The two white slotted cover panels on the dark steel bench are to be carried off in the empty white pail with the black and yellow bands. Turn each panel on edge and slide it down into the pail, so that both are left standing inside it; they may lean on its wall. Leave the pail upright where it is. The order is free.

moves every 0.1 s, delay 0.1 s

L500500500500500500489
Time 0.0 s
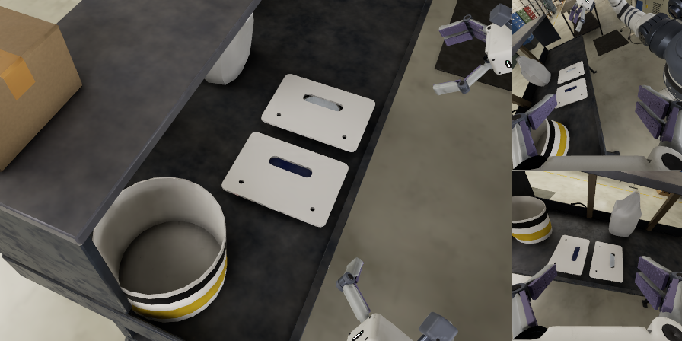C555 R587651417427560531529486595120e668670409 L545645302534553578577533445120e538652202

L497506504502501502500
L491515510505502504468
L484526518509503507500
L479535525512504510460
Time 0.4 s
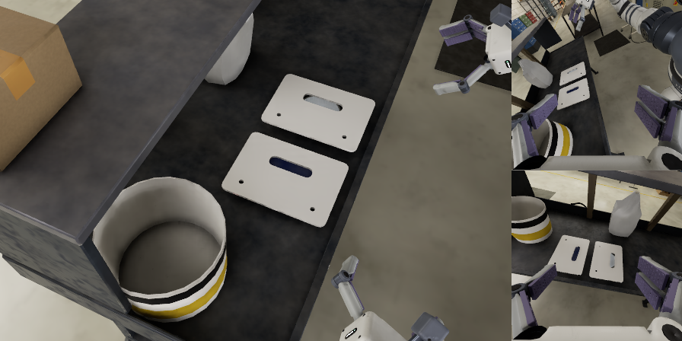C555 R587650417427560531529486595120e668670409 L542650306533550580574540445103e537655203

L477542529514504512465
L477544531514503513466
L479544532514502513500e488527511
Re500500500 L481544535513501514475e487529515
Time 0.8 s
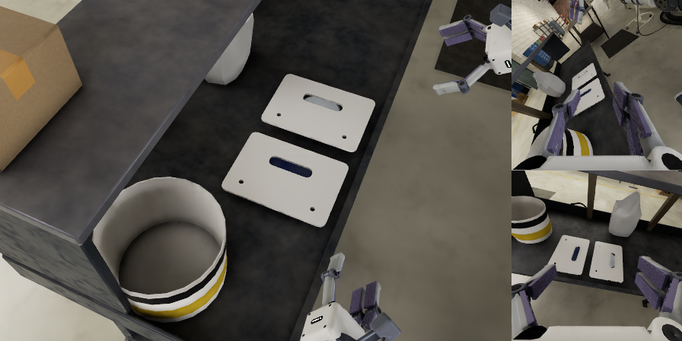C555 R587650417427560531529486595120e668670409 L535665317530541586564559450048e533662204

L485543536512501514500
L489543538512500515500
L491543539511498515500
L493543539509497516500
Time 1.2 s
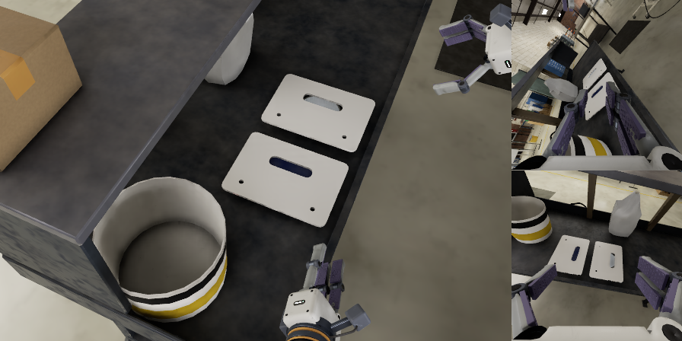C555 R587650417427560531529486595120e668670409 L529682331525531592550577460030e528673212

L494543539508496517500
L494543539507496518500
L495543537506496518500
L497542535505496519500
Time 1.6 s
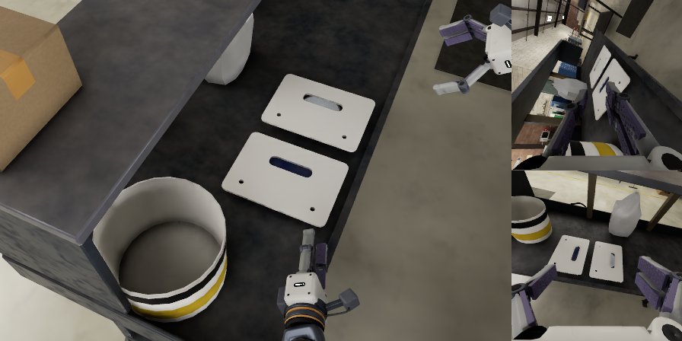C555 R587650417427560531529486595120e668670409 L527701349514525596529592472030e524682227

L498541532504497520500e493475543
L496539528503498521500e496469548
L494535523501498519500e499476545
L494528518499497517500
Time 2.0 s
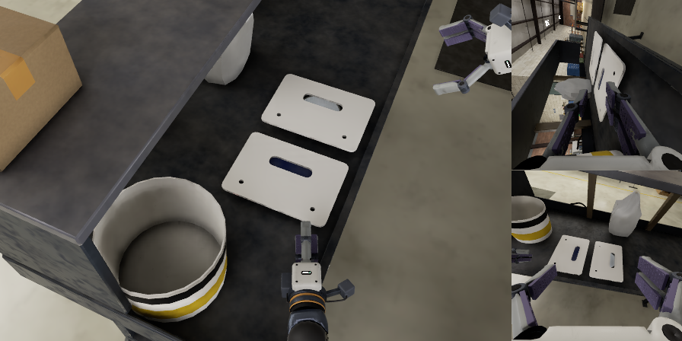C555 R587650417427560531529486595120e668670409 L526717361505522597504597478030e522675244

L496523514498497514500
L497515511498497512500
L498510507498498507500
hold
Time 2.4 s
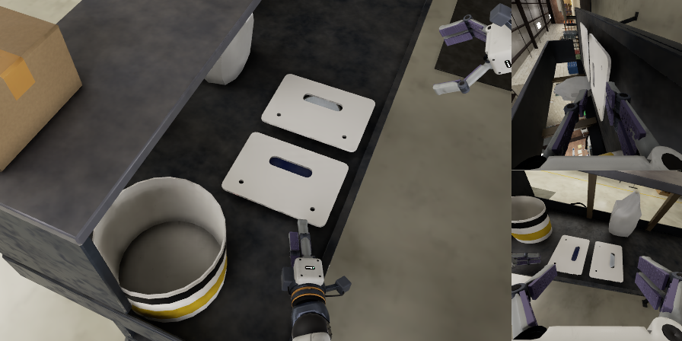C555 R587650417427560531529486595120e668670409 L525723365499524597490597476031e523672253

hold
L500500500
hold
L501502502
L503508508
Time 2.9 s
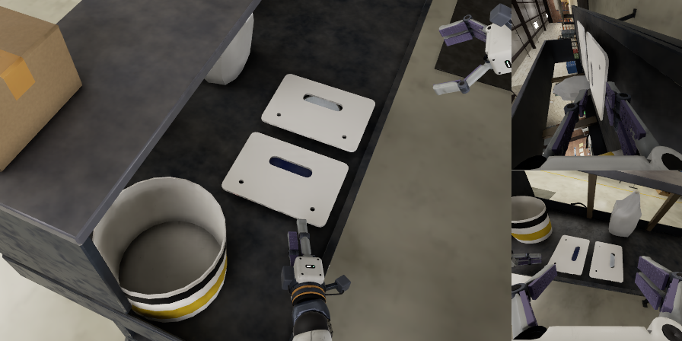C555 R587650417427560531529486595120e668670409 L525724366498524597489596476030e523671255

L506514514
L508513517
L508509517
L508506518
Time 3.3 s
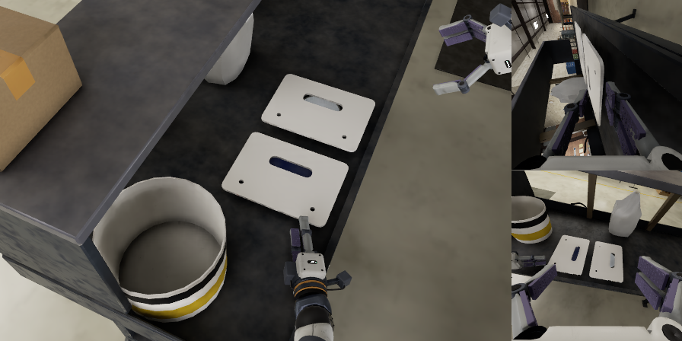C555 R587651417427560531529486595120e668670409 L528729371499524597489596476030e525675262

L508504519
L508502519
L508501516500499500470
L505499509
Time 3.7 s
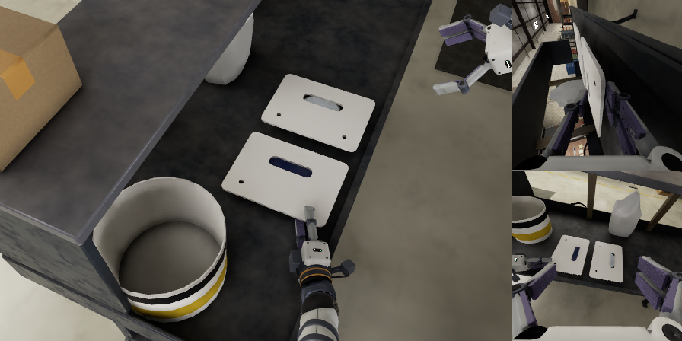C555 R587650417427560531529486595120e668670409 L531730379499524597489596476030e527677269

L502496503
L500493500
L500489501
L500487502
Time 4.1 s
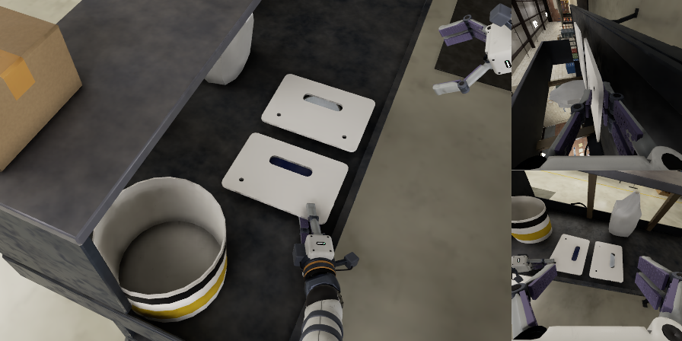C555 R587650417427560531529486595120e668670409 L532728380498524597490596476010e528675270

L501484502
L502479502
L502472504
L502470505
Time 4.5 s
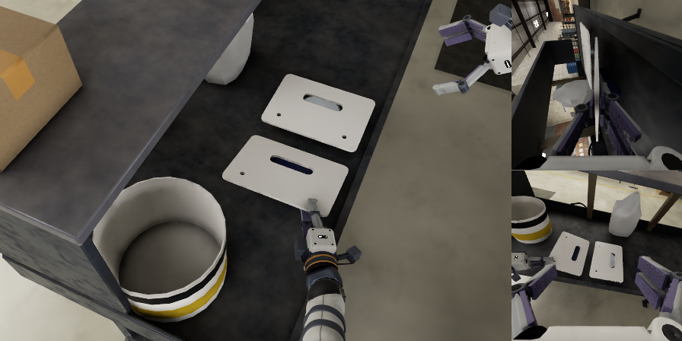C555 R587651417427560531529486595120e668670409 L532722381498524597490596476006e528670270

L502471504
L501481502
hold
hold
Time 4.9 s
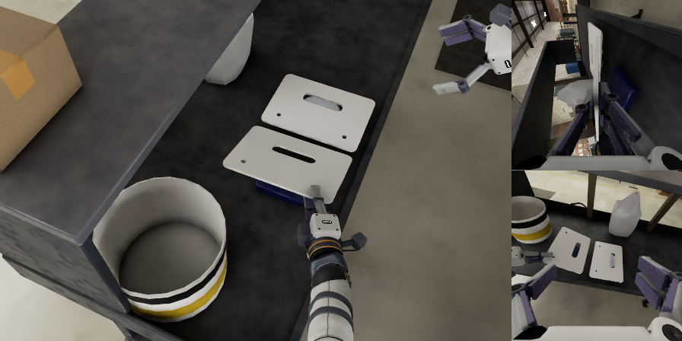C555 R587650417426560531529486595120e668670409 L533712383498526597490596474006e530661270

R500501501500499500491 L500499500502500501500
R501505504503497500500 L499494499505498502500
R502511509506494501473 L497488498508495503500
R502517514509490501500 L496480497510492503500
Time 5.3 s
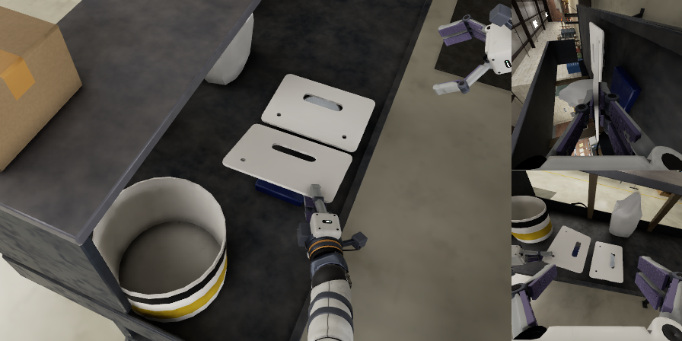C555 R587651418426560531527485595120e668671409 L533711383497524597489596476006e530661270

R503523518511487501464 L496475497511491503500
R503526519512485502500 L496472496511489503500
R503527518512486502479 L496471495510488502500
R503527518513486502500 L496470495509487500500
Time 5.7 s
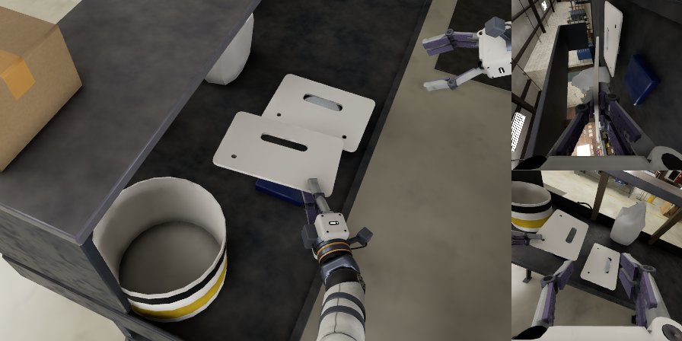C555 R588661425419553525509470595074e672689407 L530701381479509597488599489006e532655272

R503528517513486502476 L495470494508487498500
R502529517513486502500 L493473492507487495500
R502530516514487502482 L491474490506488494500e506484499
R501530515514487503500 L490476489506488493500e505484497
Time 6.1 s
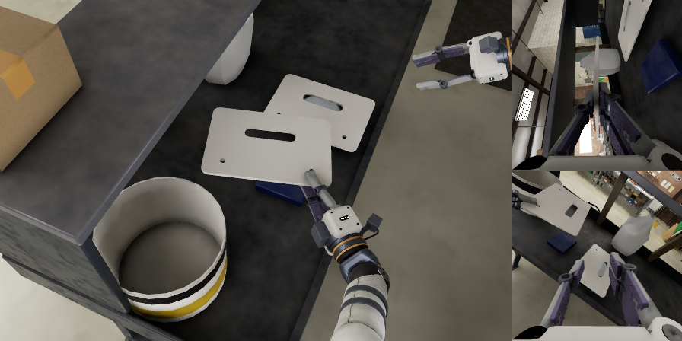C555 R589671431414548518494456589042e673699403 L529692378463503593494600494006e534650272

R501531514514488503500 L489477489505489492500e503488495
R501533514514488503500 L488479488505489491500
R500533513515488503500 L486478486505490490500
R500533512515488503500 L486477485506490490500
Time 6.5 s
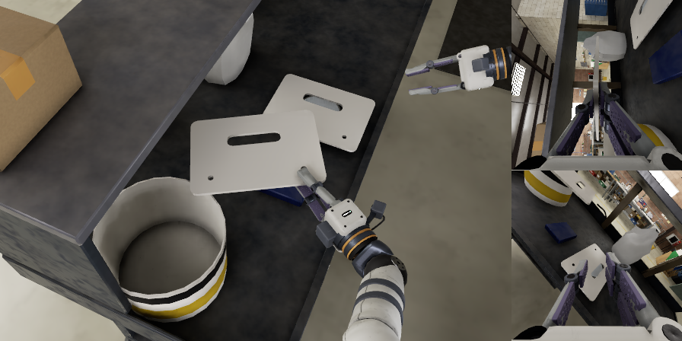C555 R589683437410541511482439577030e673710398 L524683373448505585507600499006e536644270

R499534511515488503500 L485476484506490489500
R499534510515489503500 L485476483506491489500
R498535510516489503500 L484474482506492489500
R498535509516489503500e494512493 L485473481506493489500
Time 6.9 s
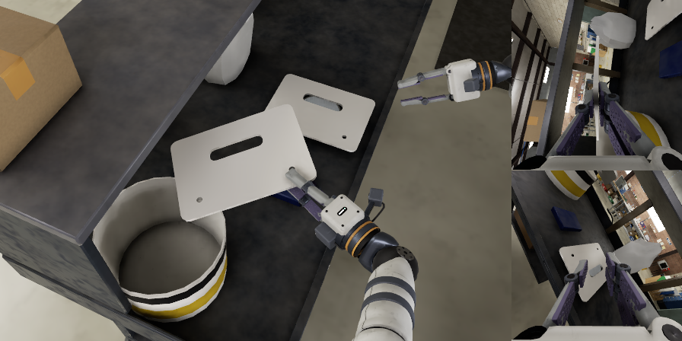C555 R589697442406535503473424559030e670718394 L518674367437511577524597507006e536639264

R498536508516489503500e493511494 L487472480506493489500e495497476
R498536507516490504500e491510495 L490473480506494490500e494500476
R497535506516490504500e489510496 L491476481506494491500e493503479
R497532505514491503500e490507498 L494479484505496493500e494504483
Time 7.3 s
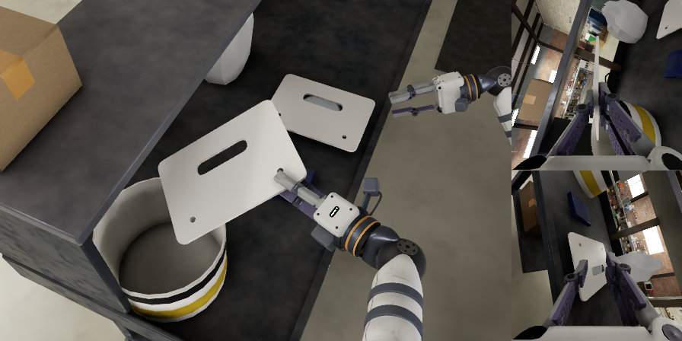C555 R588711445405530496471411536030e667723391 L513664358432518571541590516006e535636255

R498529504512493502500e491505499 L497484487504497495500e496503487
R499521503509495502500e493504500 L499490493e498501493
R499516502507496501500e495502500 Le499501498
R499509501504498501500 L500499500500500501500
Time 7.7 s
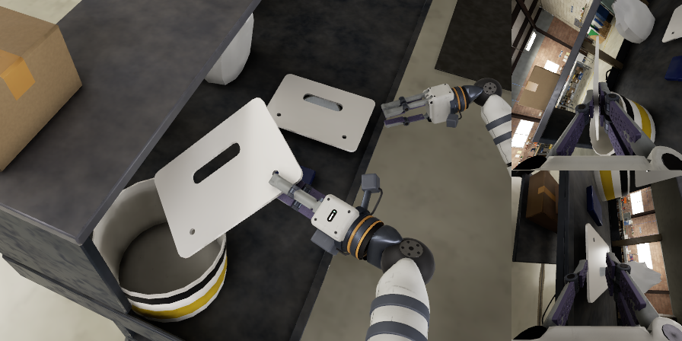C555 R587723447404527489472405516030e662725391 L512657353431521569548585522006e534636249

R500503500502499500500 L500499500
hold
hold
hold
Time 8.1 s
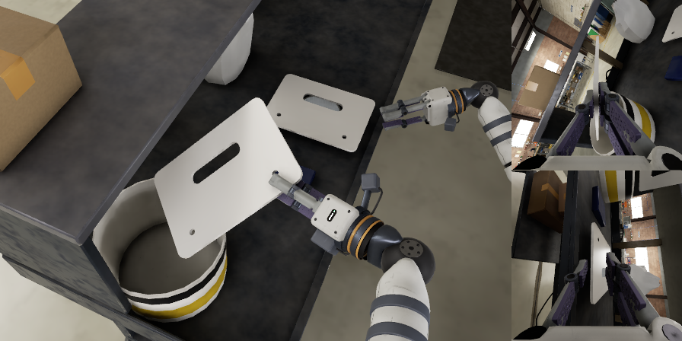C555 R587725447404526489472405513030e662725391 L511657353431522569548585521006e534636249

R492504504 L483509492502499498500
R485508508 L467518485503499494500
R479509511e476501507 L459522481505499490500
R478508511e471502507 L464517483506499488500
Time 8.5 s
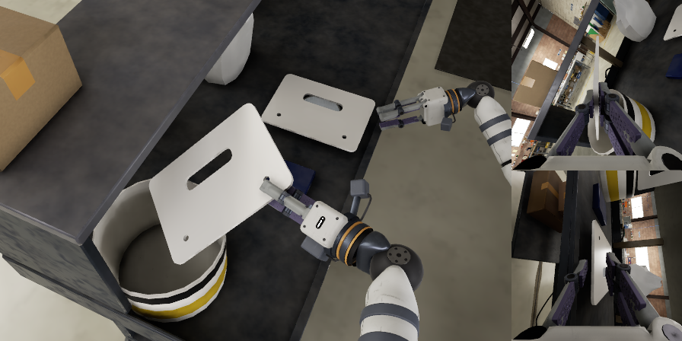C555 R584727448404527488472405513030e660725392 L506661351432523569552583523006e532639245

R479506510e470502506 L469514486507498486500
R480505509e473500505 L471513488507499484500
R482503508e477498504 L475512489508499483500
R486501506500501499470e483497503 L479510490508499483500
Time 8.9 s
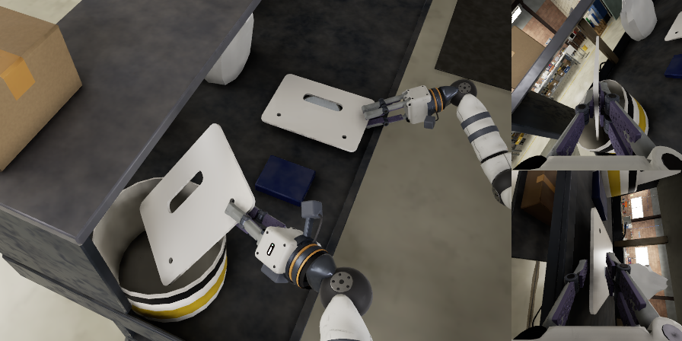C555 R576729453404526488472405513030e648725395 L492668345438532571568567529006e528646236

R492499504e488499502 L483511492508499484500
R496497502e492501500 L485512493508499484500
R498493500e494501500 L487514494508499483500
R499489500e494499501 L489513494508499483500
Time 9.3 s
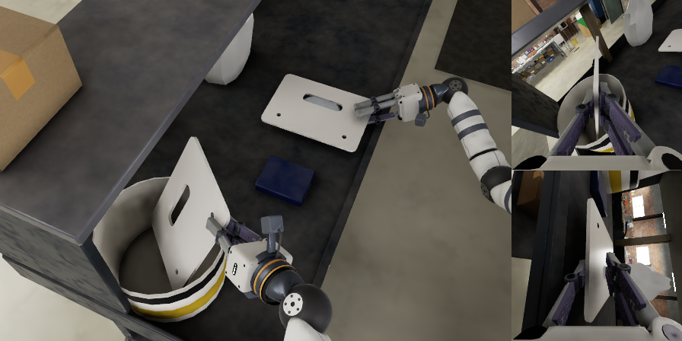C555 R572729454404527489471405513020e642724396 L484674342448540576584541536006e527651231

R499486500e491498502 L490514495508499484500
R498484501e489496503 L491515496508499485500
R497479501 L492513497506499487500
R496475501 L495511498505499491500
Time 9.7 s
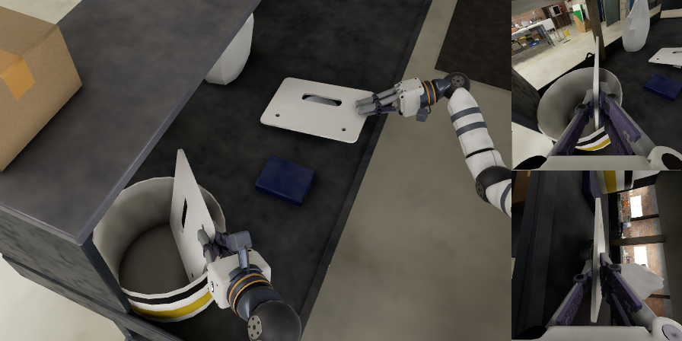C555 R571723455404526490473404512009e639724396 L481679340457543579590519539006e526655230

R497472502 L497508499503499496500
R497471502 L499506499
R498479501
R500490500
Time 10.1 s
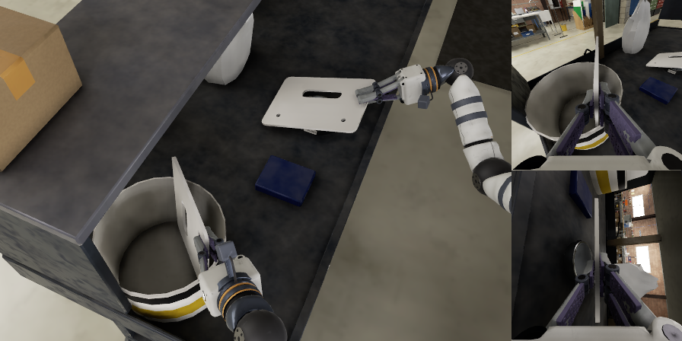C555 R569713455405528489471405513006e637720399 L479683340460544580591510540006e525657230

L500500500
hold
hold
R500499500501500502500 L500501500500500499524
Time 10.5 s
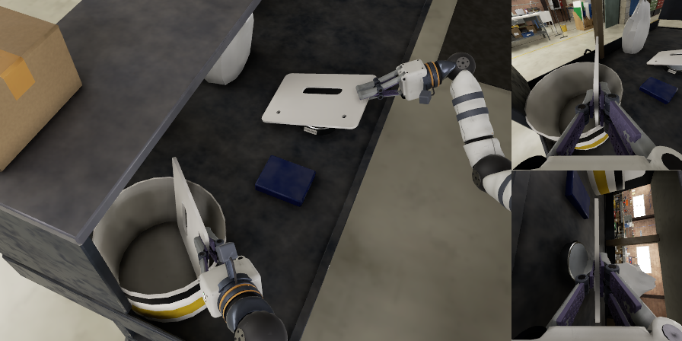C555 R569711455405528489470405513006e637719400 L479683340460543581591510540006e525658229

hold
R500499500500500502500
R500500500500500502500
hold
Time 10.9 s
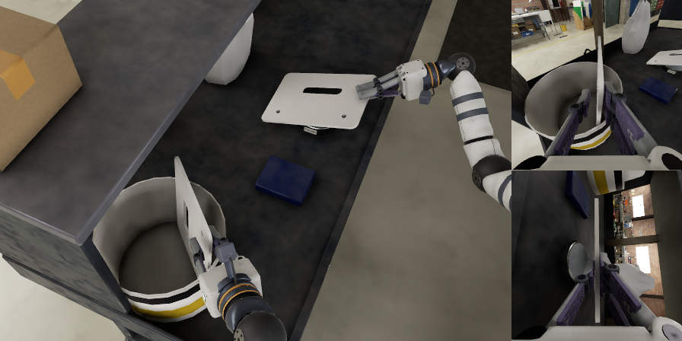C555 R569711455405528489471405513006e637719400 L479684340460544581591509540029e525658229

hold
R500496497500499502500 L503497495
R498492492 L508492486
R496487485501498502500 L517485476499501502500
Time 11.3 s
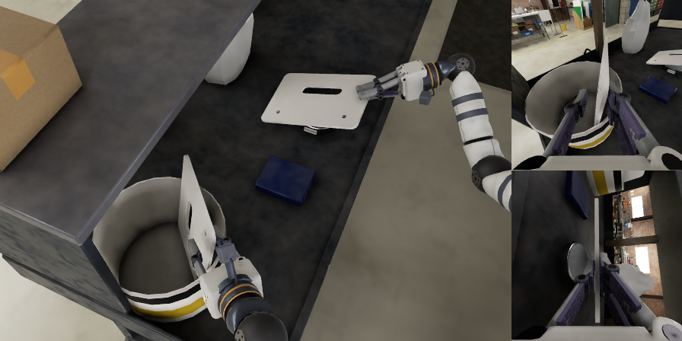C555 R569711455404527488472405513006e637719400 L480683338460544581591509540030e525657229

R495482479501497502500 L526481470499503504500
R494479475500496502500e499505496 L532482476498505508500
R493479473500496502500 L533488490497507512500
R493480473500496502500 L533494504496509515500
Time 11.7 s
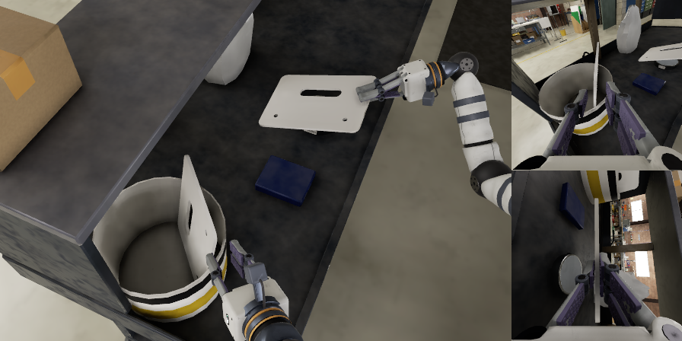C555 R567704446405527485471405512006e636721398 L490676329460542582592517536030e529655217

R493481472500496502500 L533497512496510517500
R493481472500496503500 L531499516496510517500
R492482471500496503500 L531500518496509517500
R492483471500495503500 L531501519497509517500
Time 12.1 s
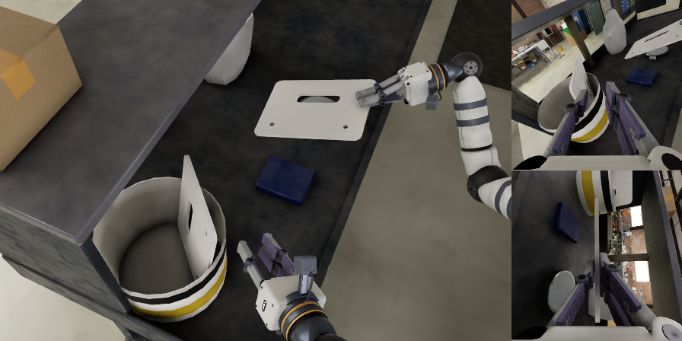C555 R564696435405527481471405510006e635723396 L503675333461537584589540523030e530654217

R492484470500495502500e496503498 L531500519498509516500
R493484470500495502500 L531501519498509517500
R493485470500496502500 L531502520498509517500
R492485470499496503500 L532502520498509517500
